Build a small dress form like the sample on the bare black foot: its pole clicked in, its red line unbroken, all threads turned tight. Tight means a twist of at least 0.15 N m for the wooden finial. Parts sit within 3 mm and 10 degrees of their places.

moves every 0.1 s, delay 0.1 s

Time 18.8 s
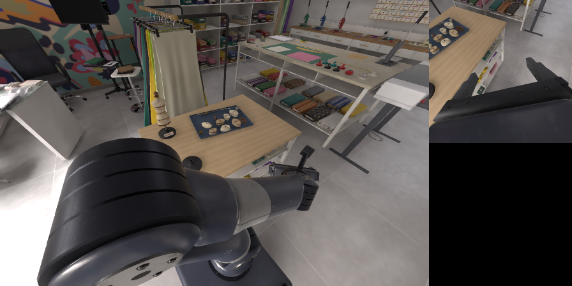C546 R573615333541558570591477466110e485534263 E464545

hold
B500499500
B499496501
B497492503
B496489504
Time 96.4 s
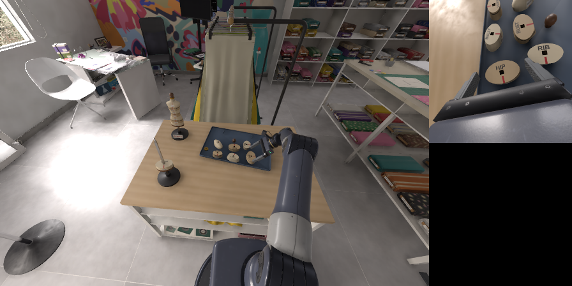C546 R560685407430572502503500600103e575599339 E506545

hold
hold
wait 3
R499499499
hold
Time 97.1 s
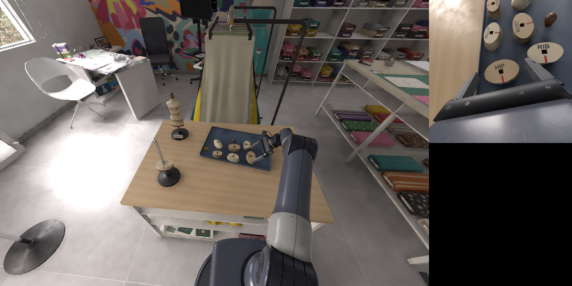C546 R560686407430572502503500600103e575599339 E506545

R499499499
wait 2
R497506499
R494513499
R495516499500499501500
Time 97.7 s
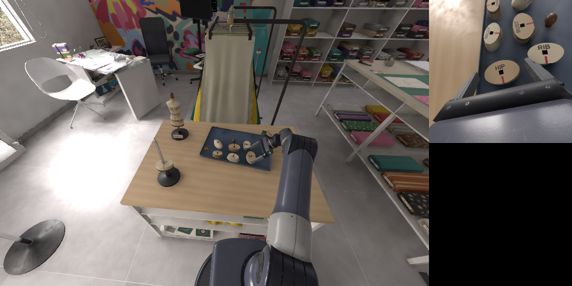C546 R559689407430572502503500600103e574601340 E506545

R498514499
R500510499500500500500
hold
R500500499
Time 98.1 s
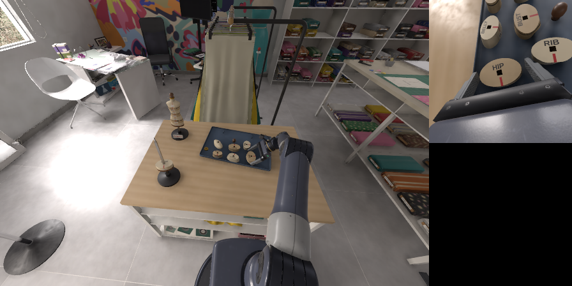C546 R558693407430571501502500600103e574605340 E506545

hold
hold
R500499499500500500460
R500499499500500500460
R500500499500500500460
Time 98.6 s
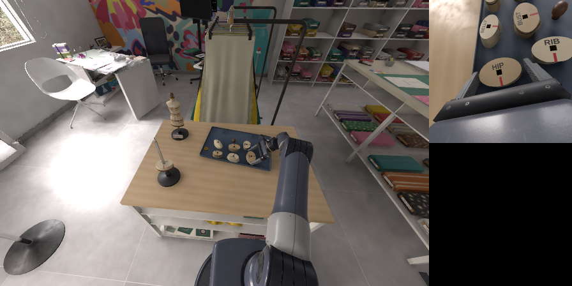C546 R558693407430571501502500600090e574605340 E506545

R500500500500500500460
R500500500500500500490
R500500499500500500490
R500493499500500500490
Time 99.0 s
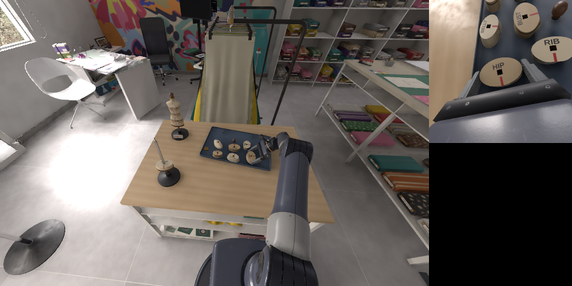C546 R558693407430571501502500600090e575605340 E506545

R500480499
R495467498
R487460494
R478460490500502501500
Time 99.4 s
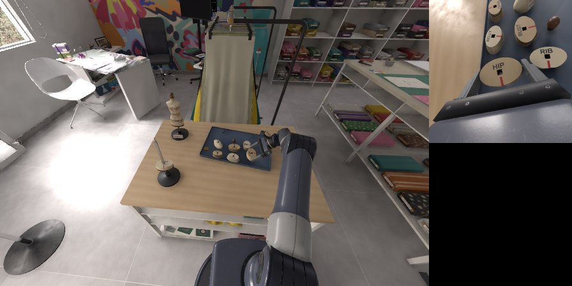C546 R555679406430571502503500600090e573593338 E506545

R470464488500508503500
R466470488500513504500
R467474488501516503500
R468476488501518502500
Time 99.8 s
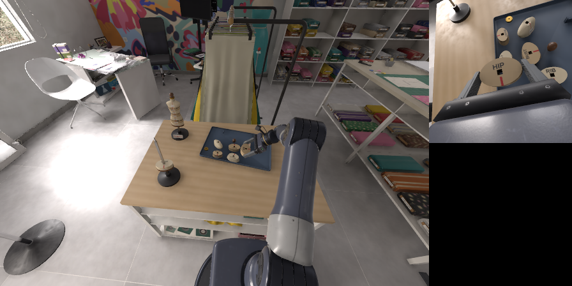C546 R542668401428568515520500598090e565572331 E506545

R468477488501518501500
R466477488501517499500
R464477487502518498500
R462477485502518498500
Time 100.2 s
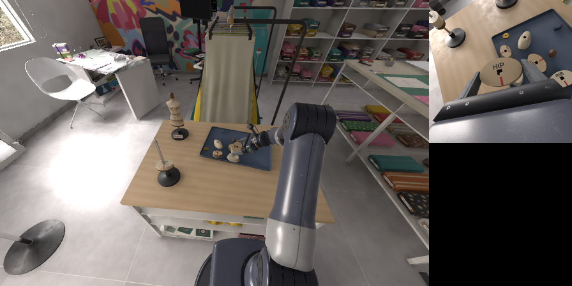C546 R527658396436568535546498589090e554555320 E506545

R461476484503517497500
R461475484503516496500
R460476484503515496500
R460476484504514496500
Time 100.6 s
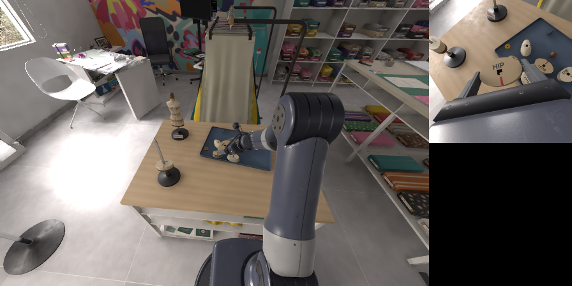C546 R509647390451569553567491574090e541542305 E506545

R460476483504514497500
R460476482504513497500
R460476482504512498500
R460476483503512499500
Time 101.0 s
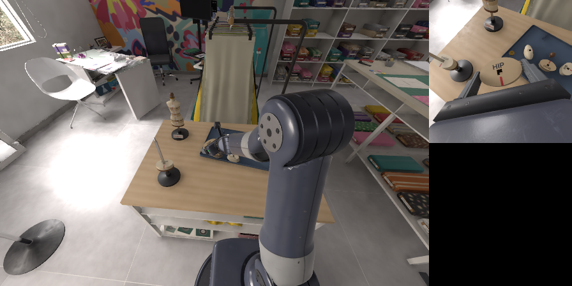C546 R491637382466567566580484558090e531535290 E506545

R459477483502512500500
R458477483502513501500
R459478482500513501500
R459477482499513502500
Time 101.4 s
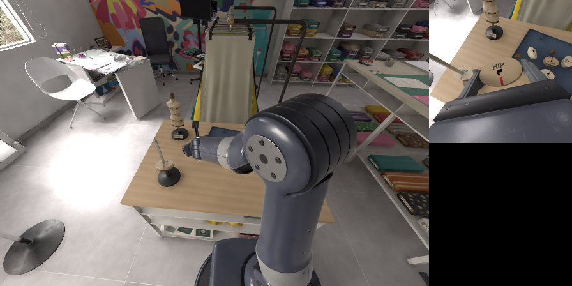C546 R470626373481566573591484538090e524533281 E506545

R459478482498514504500
R459478482497515504500
R460479481495515505500
R460480480494513505500
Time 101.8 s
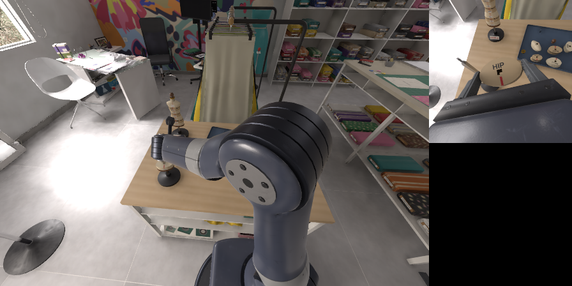C546 R454618366491568572598491520090e516534278 E506545

R459481481494510505500
R464483484496505505500
R472486488499500504500
R482490492501498503500
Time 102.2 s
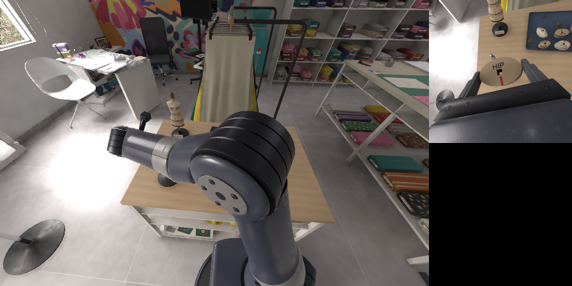C546 R437610358492572569599499512090e509537277 E506545

R492495497
R498498499501499501500
hold
hold
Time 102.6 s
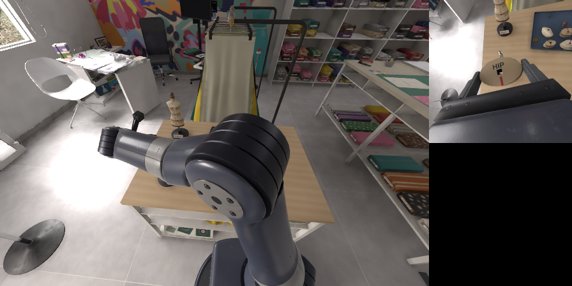C546 R436609357491571570599500513090e509537276 E506545

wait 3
R502499500
R503499500
hold
R501499500
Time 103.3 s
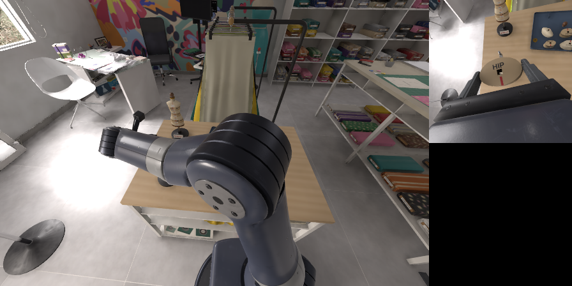C546 R436609358491571570599500513090e509536276 E506545

hold
R501500502
R500500512
R499500523500499500500
R498501531
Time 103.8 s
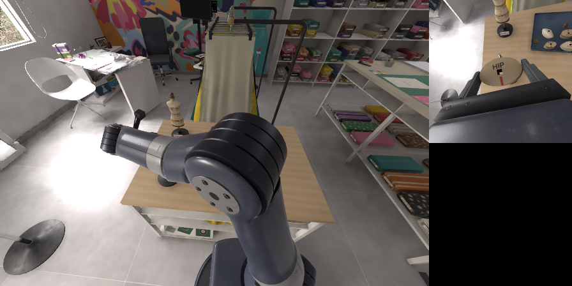C546 R436610363491571569599500514090e508538279 E506545

R498503533500499500500
R499507527
R500510517
R500511507
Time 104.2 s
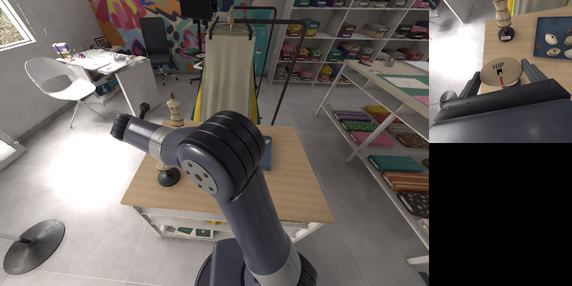C546 R434613374490572569599500514090e504542286 E506545

R501512502
R502513499
R501516499
R501519499
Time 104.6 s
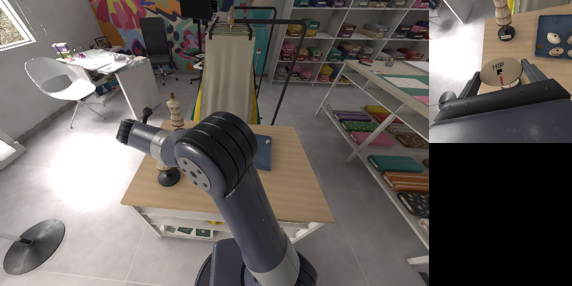C546 R434620375490571569599500514090e502543287 E506545

R501522499
R502530500
R501539500
R501543500
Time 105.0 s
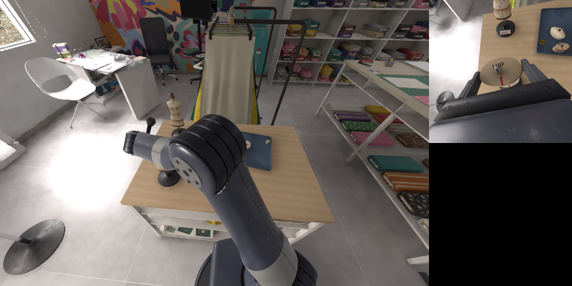C546 R434635375490571569599500514090e498547290 E506545

R502544500
R502544500
R502543500
R502537500
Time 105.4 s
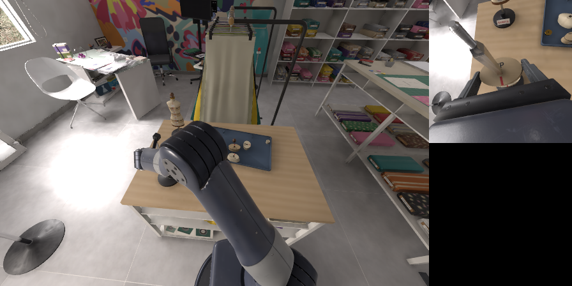C546 R434652375490571570599500514090e491555296 E506545

R502527500499500500500
R502519500
R502513500
R502506500
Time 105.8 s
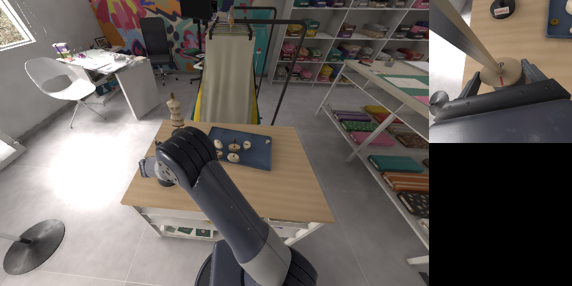C546 R434662375489572569599501515090e488559298 E506545

hold
hold
R502503500500500499518
hold
hold
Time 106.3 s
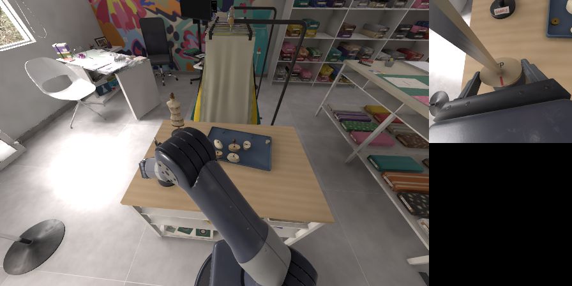C546 R435663375490571569599500515096e488560299 E506545

hold
hold
hold
R501496493
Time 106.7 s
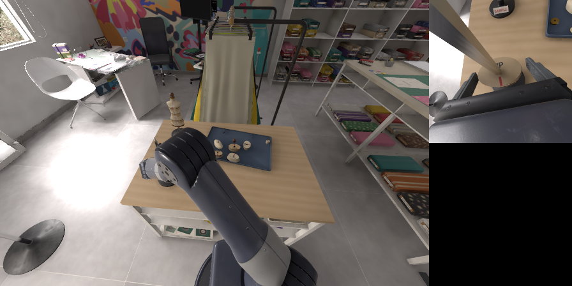C546 R435663375490572569599500515108e488560298 E506545

R503491482
R508486472
R514483463499499499500
R525488467497497497500
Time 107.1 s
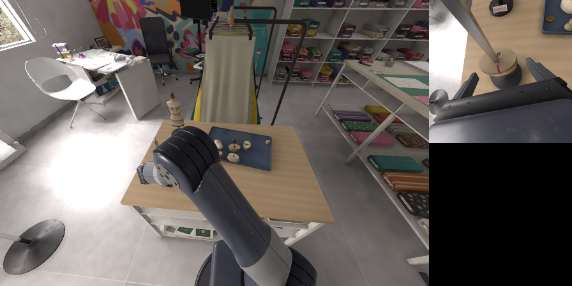C546 R438658364490572569599499515108e491553291 E506545

R539498479496493495500
R548506492495489494460
R550509499495487495460
R550511505494486497460
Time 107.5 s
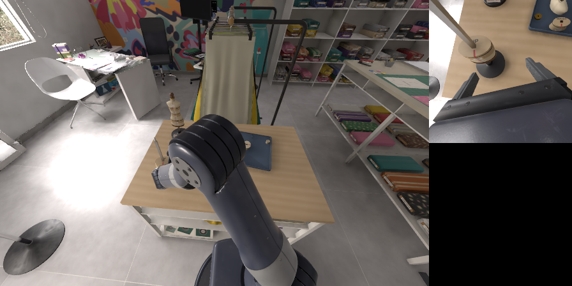C546 R459659359484578561594493533094e503545291 E506545

R549512509494487498460
R548511512495488500467
R546511514495489501500
R546511517495490502500
